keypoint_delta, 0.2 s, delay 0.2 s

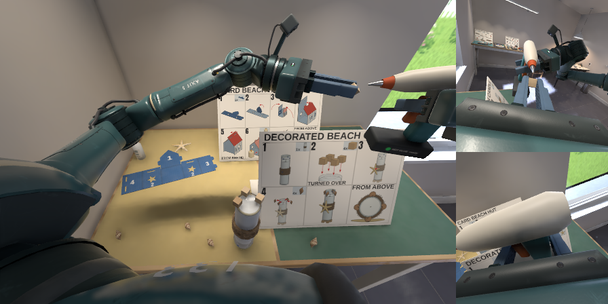R 362 172 306, 17 43 89, 98 0 -19, 55. L 220 145 324, 92 4 -38, -38 -2 -92, 15. Base. Camera 564, 0 69 73, 100 0 0

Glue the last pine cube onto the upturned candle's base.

R501499499503500499494500501 L501500499501500505498500497 B476445554
